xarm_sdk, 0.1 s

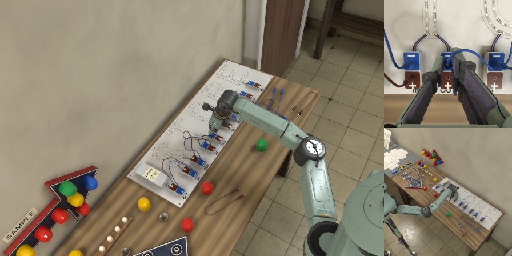R 833 -330 873, 33 0 -95, 0 -100 0, 11. Base. Camera 296 473 2102, 40 -49 -78, -83 -54 -8
arm.set_servo_cartesian([833.3, -330.1, 873.2, -179.9, -19.1, 0.0])
arm.set_gripper_position(75)
base.move(0.0, 0.0, 0.0)

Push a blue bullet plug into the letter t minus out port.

arm.set_servo_cartesian([830.4, -330.8, 872.2, -179.7, -22.1, 0.0])
arm.set_gripper_position(0)
base.move(0.1, 0.2, 0.0)
